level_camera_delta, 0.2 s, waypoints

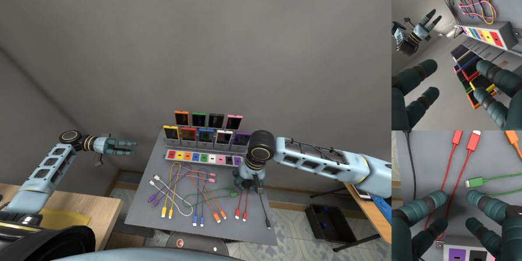R 198 525 189, 5 99 -13, -100 6 6, 20, tips 19 -18 131, 19 18 131, -19 18 131, -19 -19 131. L -275 465 314, 98 21 -2, -15 78 61, 42, tips 19 29 131, 19 -29 131, -19 -29 131, -19 29 131. Base. Camera 620, 0 75 67, 100 0 0

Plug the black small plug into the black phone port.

R537504444459497501500i500500500m500500500r500500500 L500500500500500500501t500500500i500500500m500500500r500500500
